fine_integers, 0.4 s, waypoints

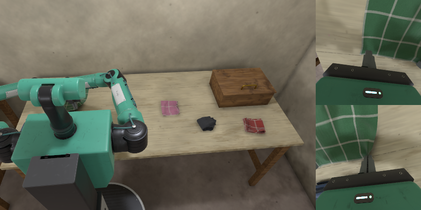R 606 157 41, 0 -1 -100, -6 -100 1, 2. L 622 341 38, 0 -1 -100, -5 -100 1, 0. Base. Camera -442 -264 1169, 67 -10 -74, -11 -99 3
60615,15737,4122,31327,-998,27,179,62223,34094,3842,31300,-784,14,0,0,0,0

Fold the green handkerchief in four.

61444,15746,5759,31320,-988,20,0,63114,34074,5598,31312,-794,4,0,-2,7,2
